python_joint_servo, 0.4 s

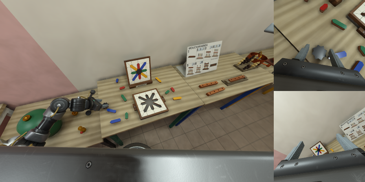R joints 59 117 -35 144 -21 -10 -33, 419 -412 1368, 95 26 -16, 18 -90 -41, 110. L joints 8 40 -13 115 -65 -38 -116, 473 273 847, 49 -37 -79, -60 -80 0, 66. Torso joints 801. Base. Head 1 53. Camera 122 2 1488, 60 1 -80, 2 -100 0
right.servo_j([1.036, 2.044, -0.614, 2.510, -0.371, -0.169, -0.581])
right.gripper.move(0.110)
left.servo_j([0.134, 0.695, -0.225, 2.000, -1.136, -0.658, -2.033])
left.gripper.move(0.066)
torso.move(0.801)
base.move(0.000, 0.000, 0.000)
head.move(0.017, 0.933)

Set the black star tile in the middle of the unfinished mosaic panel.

right.servo_j([1.035, 2.045, -0.613, 2.511, -0.371, -0.169, -0.579])
left.servo_j([0.126, 0.695, -0.221, 2.000, -1.129, -0.653, -2.041])
